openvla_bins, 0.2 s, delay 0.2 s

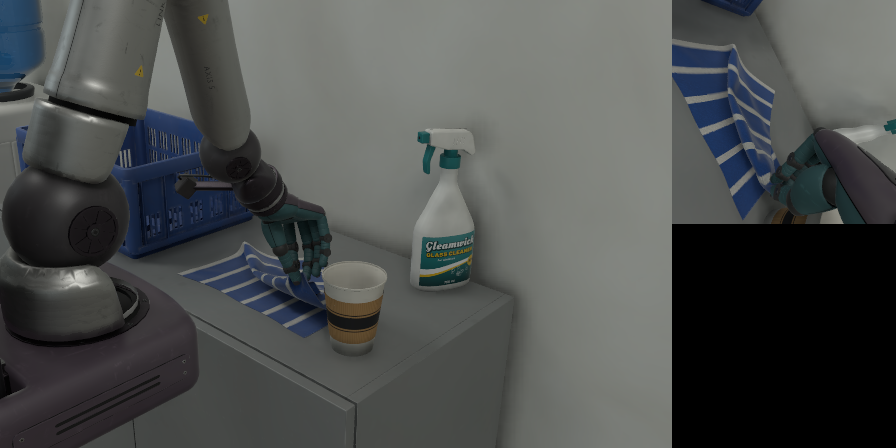R -55 70 1058, 23 94 25, 38 -32 87, 0, tips 15 36 125, 21 48 125, 4 47 126, -13 47 122, -27 49 109. Camera 544, 2 -93 -37

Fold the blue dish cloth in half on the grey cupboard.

125 144 122 126 134 123 0 128 128 128 128 128 128 128 128 128 128 128 128 128 128 128
